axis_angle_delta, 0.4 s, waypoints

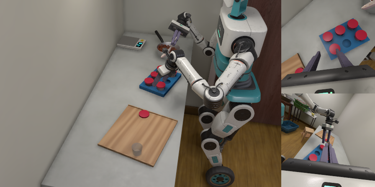R 395 -82 224, 23 94 -24, 91 -12 40, 3. L 465 162 99, 32 -31 -89, -71 -70 -1, 68. Base. Camera 453 1499 1091, 7 -77 -63, -100 -10 1

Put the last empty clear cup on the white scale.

right position: 0.0 0.0 0.0; rotation: -0.49 -0.16 -0.85 0.4; gripper: 0.0
left position: 2.0 10.2 0.0; rotation: -0.05 -0.15 0.99 27.5
base: 0.0 0.0 0.0
